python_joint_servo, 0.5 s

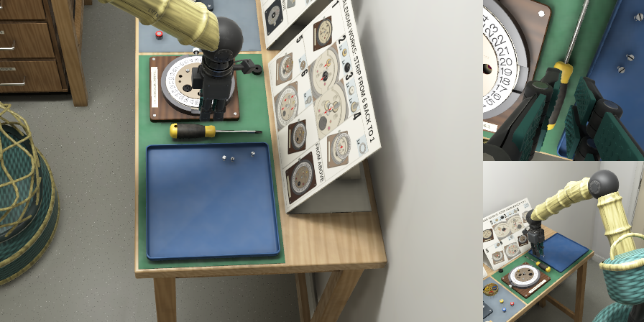R joints 151 15 -7 102 -13 -51 3, 712 -395 102, -5 1 -100, -13 -99 0, 17. Torso joints 556. Camera 476 -1299 1396, 18 50 -85, 97 -23 7
arm.servo_j([2.643, 0.257, -0.117, 1.776, -0.221, -0.893, 0.050])
arm.gripper.move(0.017)
torso.move(0.556)

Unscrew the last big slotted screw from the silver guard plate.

arm.servo_j([2.655, 0.128, 0.030, 1.863, -0.172, -0.806, 0.149])
